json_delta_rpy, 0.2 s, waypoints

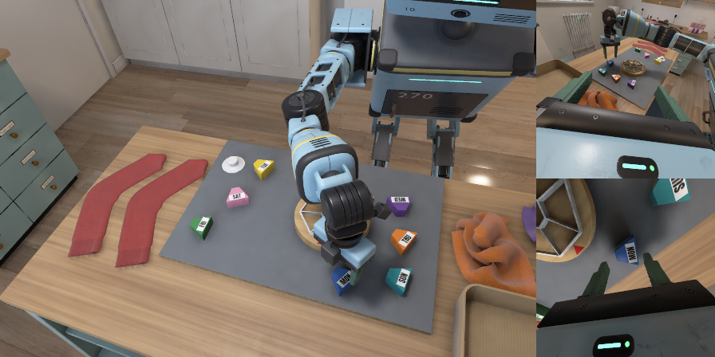R 693 -208 878, -1 1 -100, 60 80 0, 60. L 408 189 1072, 40 -88 -24, -91 -39 -12, 110. Base. Camera 1101 -201 1600, -64 -21 -74, -21 97 -9

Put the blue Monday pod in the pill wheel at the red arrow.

{"right": {"position": {"x": -0.6, "y": 2.2, "z": -22.0}, "rotation": {"roll": 0.1, "pitch": -0.1, "yaw": -0.2}}, "base": {"forward": -0.5, "left": -0.1, "turn_left": 0.0}}
